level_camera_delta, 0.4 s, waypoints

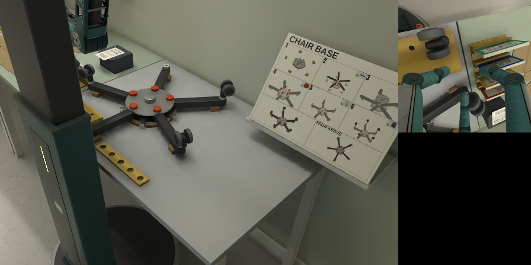R -505 739 1281, -11 97 23, -4 -24 97, 63, tips 0 -40 153, 34 20 153, -34 20 152. Base. Camera 1640, 2 61 79, 100 -4 0

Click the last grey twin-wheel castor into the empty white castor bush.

R490500470478558498499t500500500i500500500m500500500 B500500500
